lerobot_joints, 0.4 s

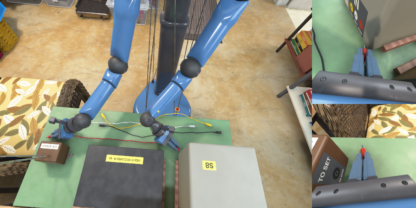R joints 27 21 61 128 54 72, 543 -607 29, 18 -80 -57, -98 -22 0, 6. L joints -40 33 41 -54 -88 -72, 576 29 30, 43 70 -58, 85 -52 0, 10. Torso joints 700. Base. Camera 768 -112 872, -46 3 -89, -3 100 5
{"right_j1.pos": 26.7, "right_j2.pos": 20.8, "right_j3.pos": 61.3, "right_j4.pos": 128.1, "right_j5.pos": 53.6, "right_j6.pos": 71.9, "right_grip.pos": 6, "left_j1.pos": -40.4, "left_j2.pos": 33.3, "left_j3.pos": 41.0, "left_j4.pos": -53.7, "left_j5.pos": -88.1, "left_j6.pos": -72.1, "left_grip.pos": 10, "t1.pos": 700.3, "forward.pos": 0.0, "left.pos": 0.0, "turn_left.pos": 0.0}

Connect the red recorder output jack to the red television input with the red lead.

{"right_j1.pos": 22.2, "right_j2.pos": 12.9, "right_j3.pos": 76.9, "right_j4.pos": 131.2, "right_j5.pos": 57.1, "right_j6.pos": 63.7, "right_grip.pos": 0, "left_j1.pos": -41.2, "left_j2.pos": 25.1, "left_j3.pos": 59.6, "left_j4.pos": -54.8, "left_j5.pos": -90.3, "left_j6.pos": -83.3, "left_grip.pos": 0, "t1.pos": 700.3, "forward.pos": 0.2, "left.pos": -0.1, "turn_left.pos": 0.0}
